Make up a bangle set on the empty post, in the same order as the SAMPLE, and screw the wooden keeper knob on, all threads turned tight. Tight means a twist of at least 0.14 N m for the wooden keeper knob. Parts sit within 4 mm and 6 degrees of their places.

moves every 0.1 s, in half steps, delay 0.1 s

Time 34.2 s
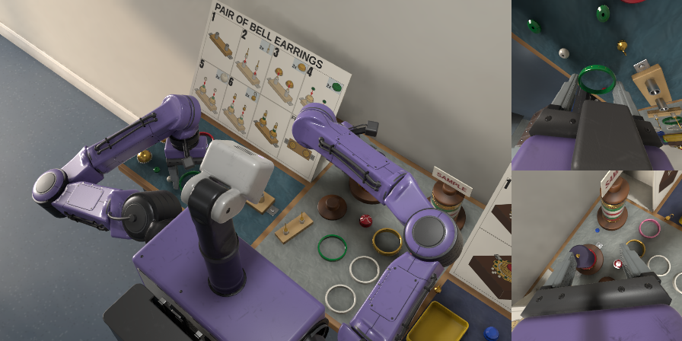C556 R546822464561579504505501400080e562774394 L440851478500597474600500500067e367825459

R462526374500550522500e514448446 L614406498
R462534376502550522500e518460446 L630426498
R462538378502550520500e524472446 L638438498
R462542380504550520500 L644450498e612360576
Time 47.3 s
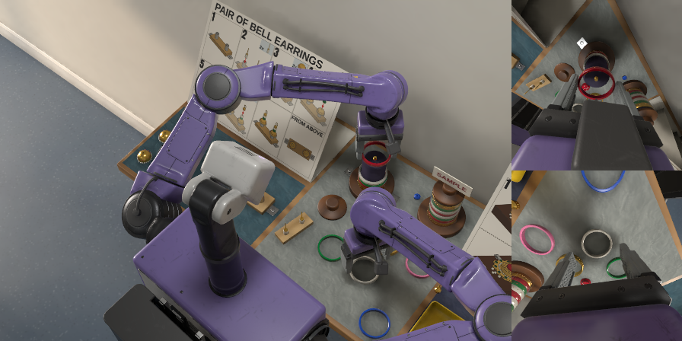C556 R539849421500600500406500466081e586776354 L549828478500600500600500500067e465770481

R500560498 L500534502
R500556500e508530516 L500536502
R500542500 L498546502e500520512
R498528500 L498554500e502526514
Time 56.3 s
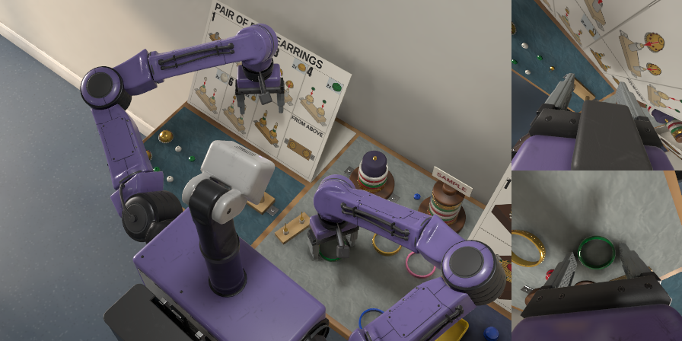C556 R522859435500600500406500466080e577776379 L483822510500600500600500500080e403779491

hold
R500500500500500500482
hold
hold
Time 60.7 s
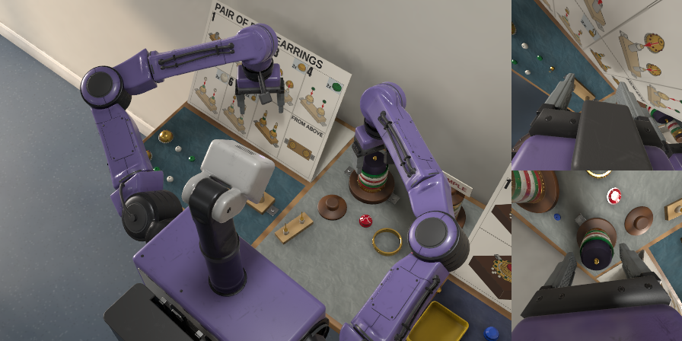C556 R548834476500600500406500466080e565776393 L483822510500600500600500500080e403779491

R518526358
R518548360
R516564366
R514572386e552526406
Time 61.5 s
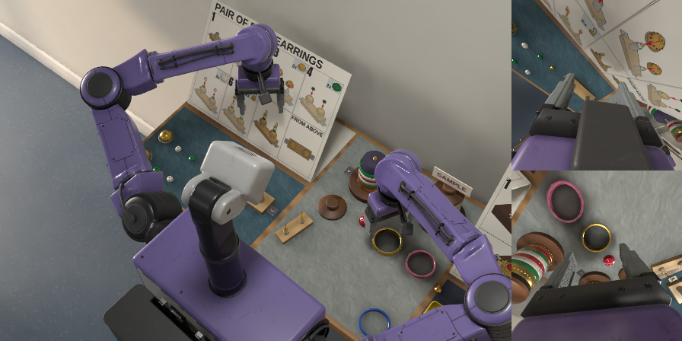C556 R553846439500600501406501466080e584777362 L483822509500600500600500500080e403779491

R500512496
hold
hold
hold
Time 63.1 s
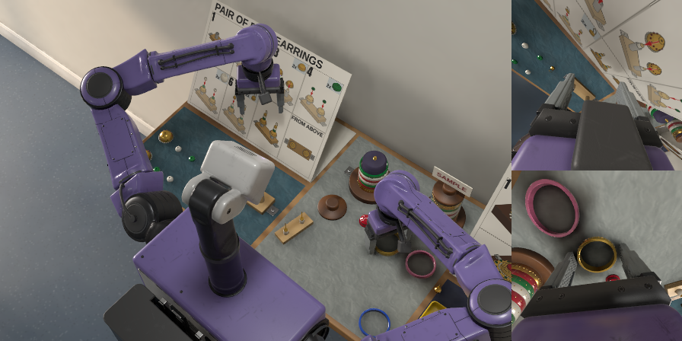C556 R554860438500600500406500466080e586784364 L483822510500600500600500500080e402779491

hold
hold
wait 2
R500464500
R500428502
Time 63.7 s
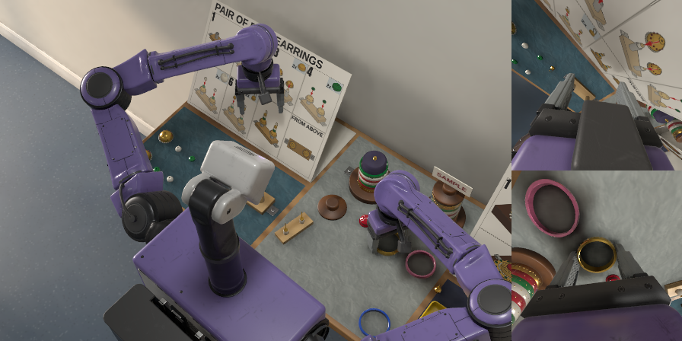C556 R554860438500600500406500466067e586784364 L483822509500600500600500500080e402779491

R498388512e486448492
R496372526e478444506
R492372552500500500500e468446530
R488380576e456448558
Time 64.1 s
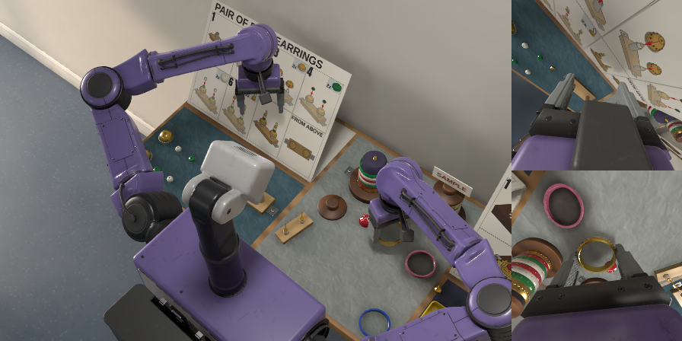C556 R554849439500600500406500466067e584778363 L483822509500600500600500500080e402779491

R484398600e448460580
R482416618
R480438630
R480458636
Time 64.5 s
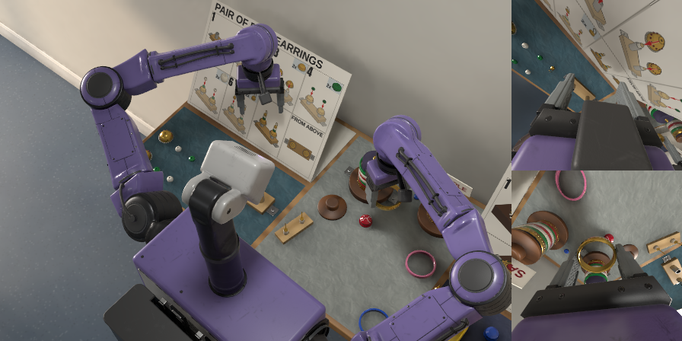C556 R552829453500600499406500466067e577771373 L483822509500600500600500500080e402779491

R482484626
R484508606e434534592
R490522572
R494526540
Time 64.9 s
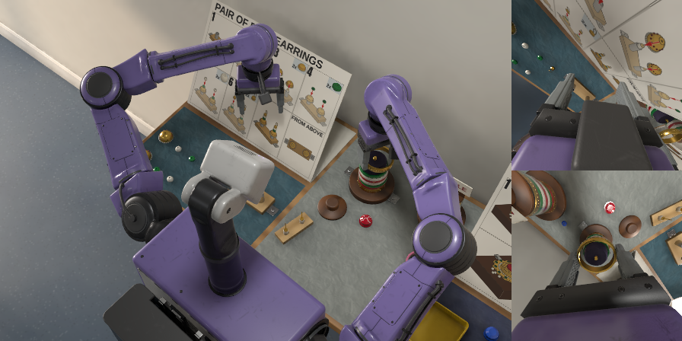C556 R549824473500600499406499466067e564771391 L483822510500600500600500500080e402779491

R500520516
hold
hold
hold
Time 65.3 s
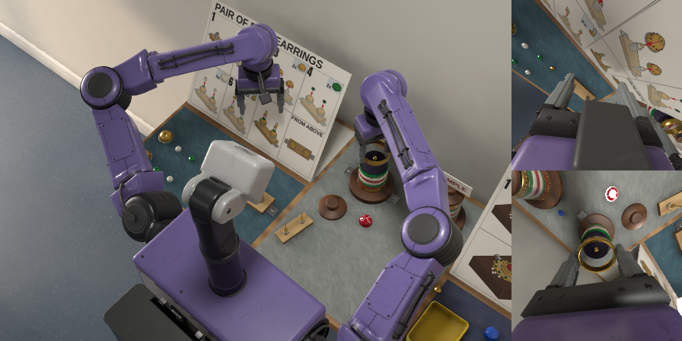C556 R548828479500600500406500466067e561775396 L483822509500600500600500500080e402779491

hold
R502510498
R502522496
R502530496
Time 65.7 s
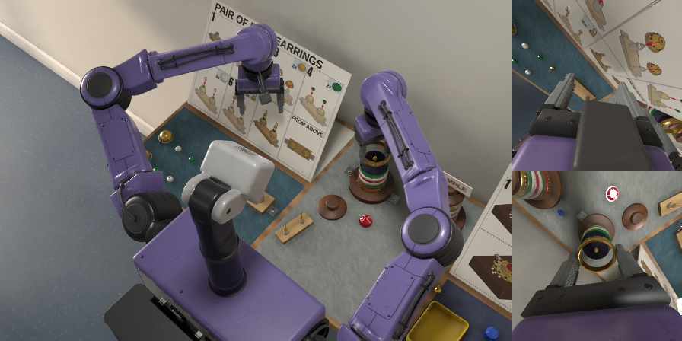C556 R548828478500600500406500466067e561775395 L483822510500600500600500500080e402779491

R502534498
R500534500
R500534500
R500530500
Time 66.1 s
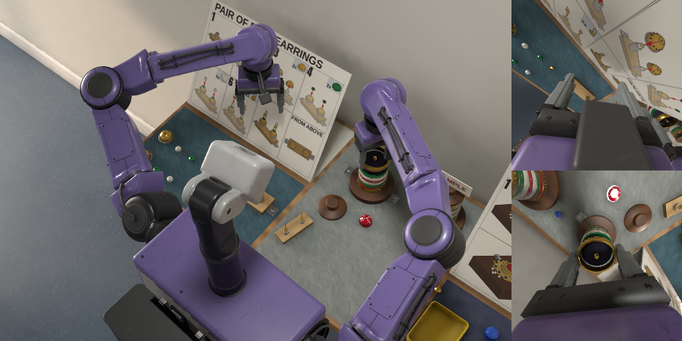C556 R548834478500600500406500466067e563777395 L483822510500600500600500500080e402779491

R500524500500500500513
hold
hold
R500502500
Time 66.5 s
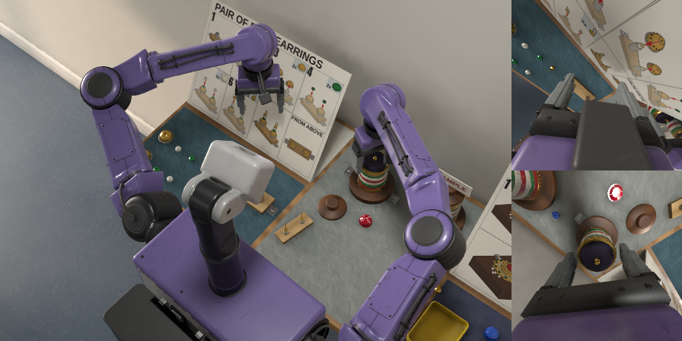C556 R548837478500600500406500466080e563778396 L483822510500600500600500500080e402779491

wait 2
R500482498500480500500
R498462498500460500500e504502496
R496442496500432500500
R492436494500416500500
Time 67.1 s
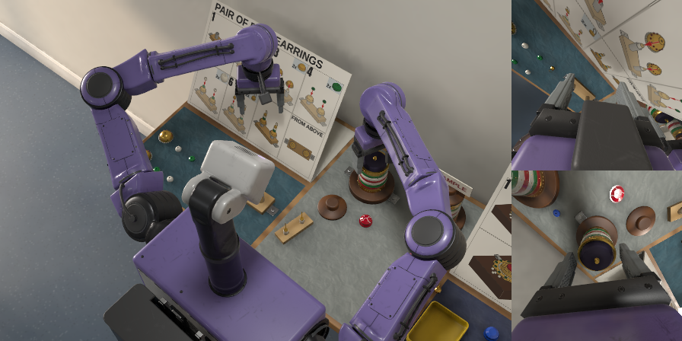C556 R548836478500600500409500459080e563778395 L483822510500600500600500500080e402779491

R482440490500404500500
R472448484500400500500e506500494
R460466476500400500500e512506492
R452486470500400500500e518516492
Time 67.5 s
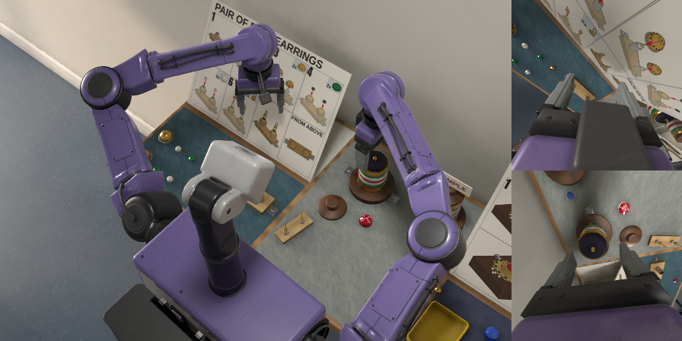C556 R546826477500600500439500421080e564778395 L483822510500600500600500500080e402779491

R450508466500400500500e520524494
R448524466500400500468e520534498
R450534468500400500500e520542498
R452540472500400500500e516550504
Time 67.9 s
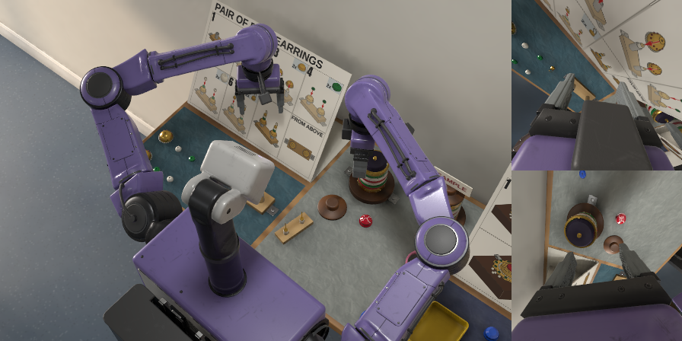C556 R539825473500600500483500402080e567781394 L483822509500600500600500500080e402779491

R456544472498400500500e514556504
R458548474498400500500e512558504
R460550474498400500500e510562504
R462552476500400500500e508566504
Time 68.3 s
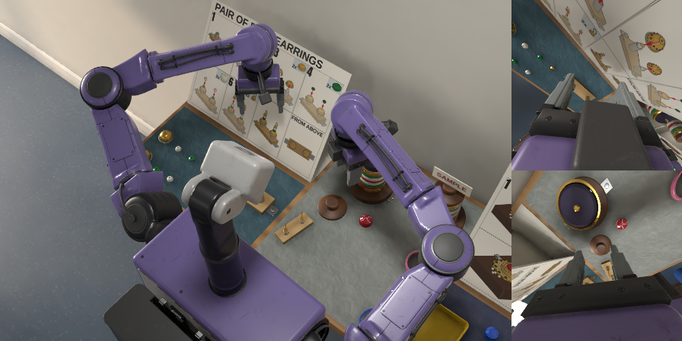C556 R532831468500600500537500407048e569789394 L483822509500600500600500500080e402779491

R466554478500400500500e504576506
R470556482500402500500
R476552486500410502500
R482546490500424502500
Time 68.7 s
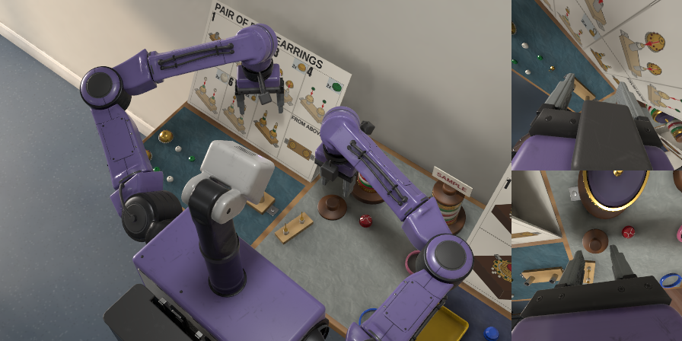C556 R526839464500600500580500440048e570800395 L483822510500600500600500500080e402779491

R490534494500446500500
R494522496500466500500
R498512498500482500500
hold
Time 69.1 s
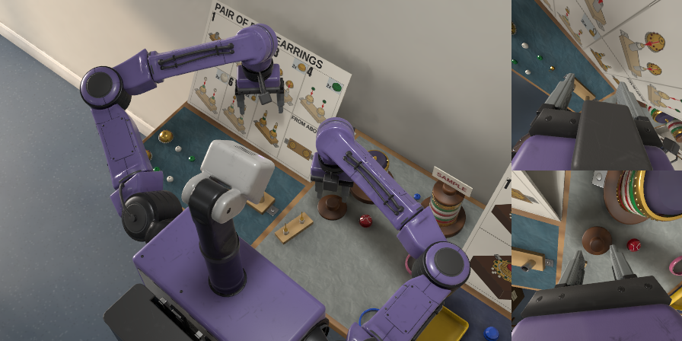C556 R523847463500600500598500479048e570808395 L483822510500600500600500500080e402779491

hold
hold
hold
R502520502
R504540502e498536496
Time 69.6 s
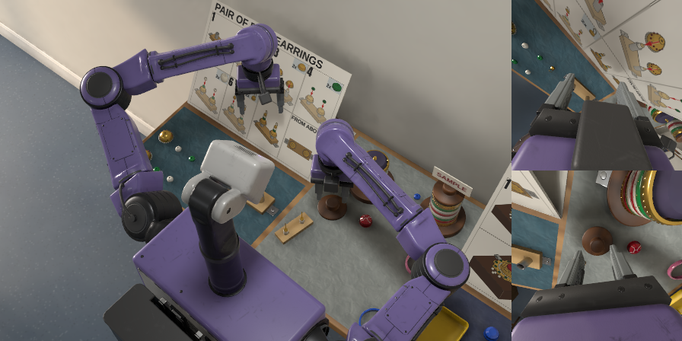C556 R523847463500600500598500482048e570808395 L483822510500600500600500500080e402779491

R504552502
R502548502
R500536500
R500524500
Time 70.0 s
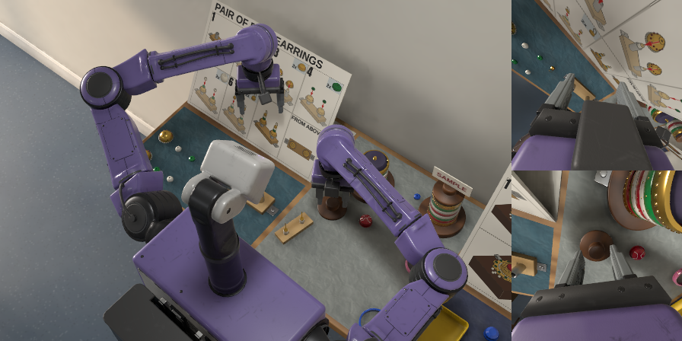C556 R524853463500600499598500482048e569814394 L483822510500600500600500500080e402779491

hold
R500506500
hold
R500500500500500500472
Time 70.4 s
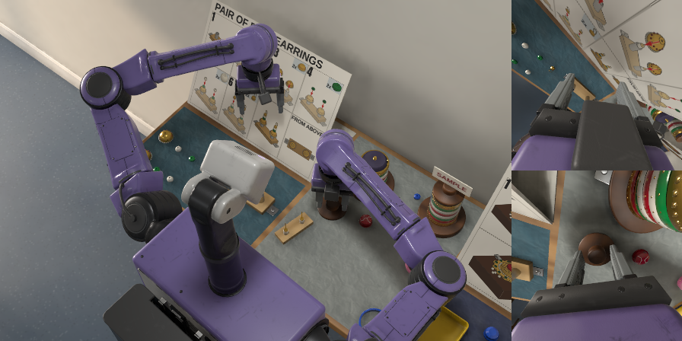C556 R524857463500600500598500482048e569816394 L483822510500600500600500500080e402779491

hold
hold
hold
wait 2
R504470496500488500500
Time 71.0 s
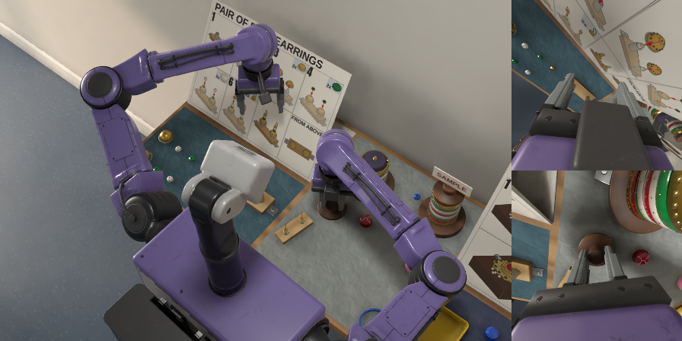C556 R524857463500600499598500482031e569816394 L483822510500600500600500500080e402779491

R514438490500474500500e512470494
R534408480502452500500e524458484
R556398470500436500500e532462472
R576396470500424500500
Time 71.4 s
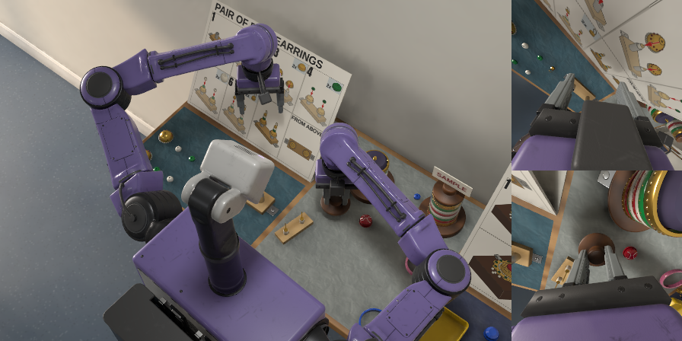C556 R525850462500600500600500493031e571812393 L483822510500600500600500500080e402779491

R590400478500418500500e532452468
R596404494500418500500e526438472 Le500500500
R598408514500416498500e514430484
R596416542500418498500e494432506
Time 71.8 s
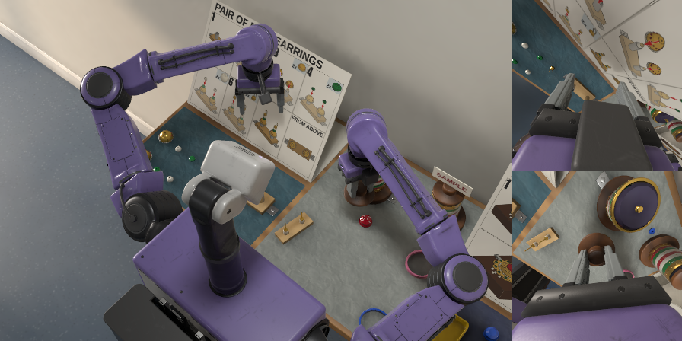C556 R540832459500600500592500540031e576805388 L483822509500600500600500500080e402779491

R590428564500420498500
R572452576500428500500
R552478572500440500500
R530502554502458500500
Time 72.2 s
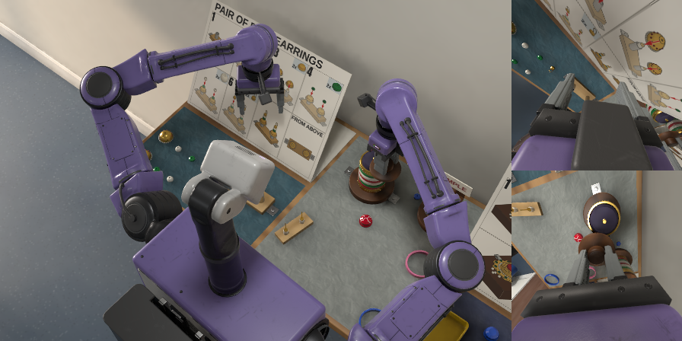C556 R552822466500600500570501572031e574796391 L483822509500600500600500500080e402779491

R514514532502472498500
R506514514
hold
hold
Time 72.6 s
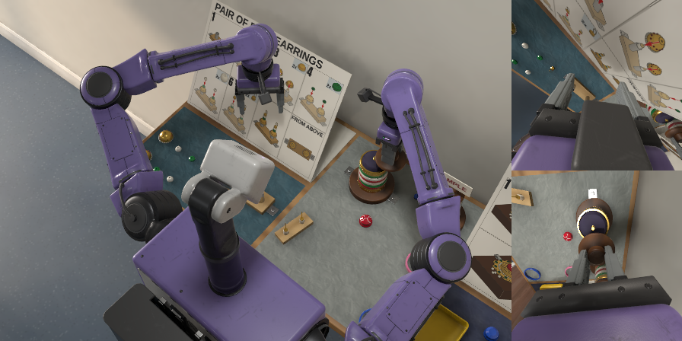C556 R556823473500600500554500584031e569798396 L483822510500600500600500500080e402779491

hold
hold
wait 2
R482502510
R466502520
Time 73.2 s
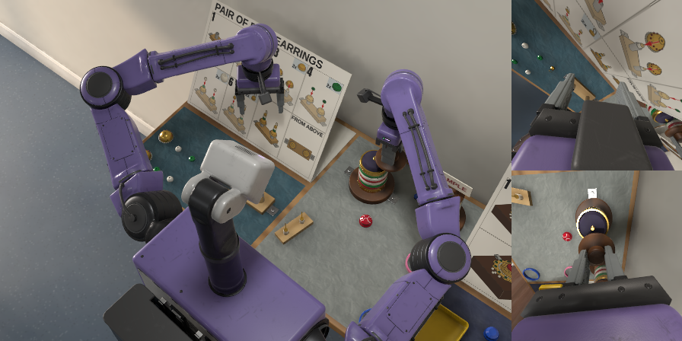C556 R556823473500600500554500584031e569799396 L483822509500600500600500500080e402779491

R454506528
R456508526
R468512520e476512520
R480514512
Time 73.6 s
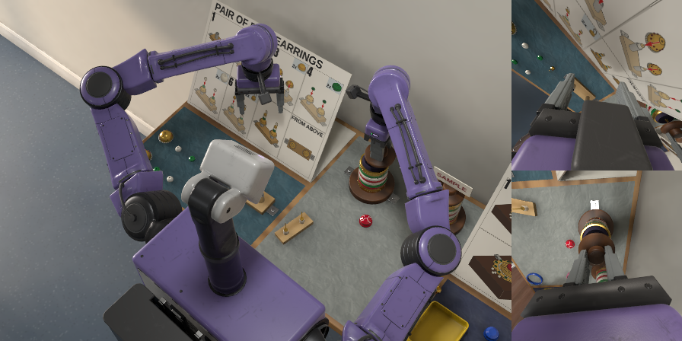C556 R550824477500600500554500584031e565798400 L483822510500600500600500500080e402779491

R492514506
R496514502
R498512500
R498514500
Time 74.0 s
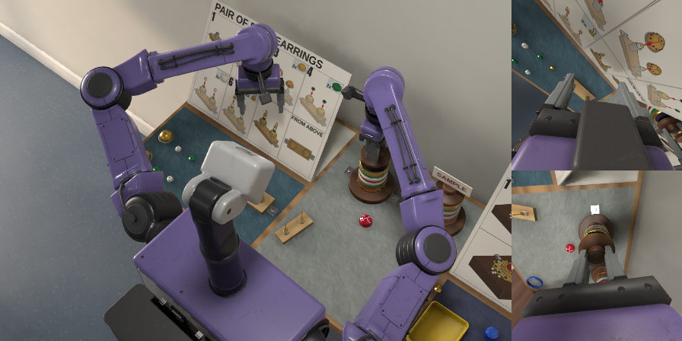C556 R548826479500600500554500584031e563801401 L483822510500600500600500500080e402779491

R500514500
R500514500
hold
hold
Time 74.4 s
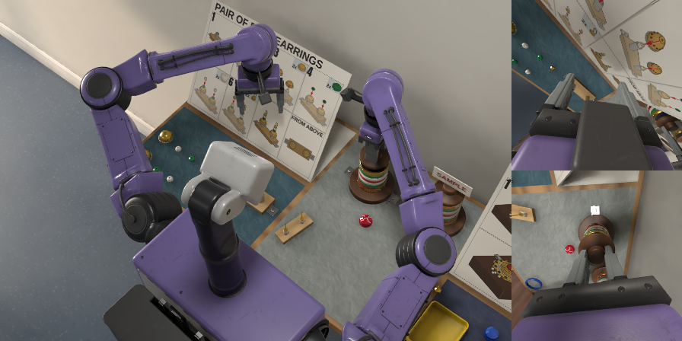C556 R548827479501600501554499584031e563802401 L483822509500600500600500500080e402779491

hold
R502508500
R504506502
R502504502
R500504502
hold
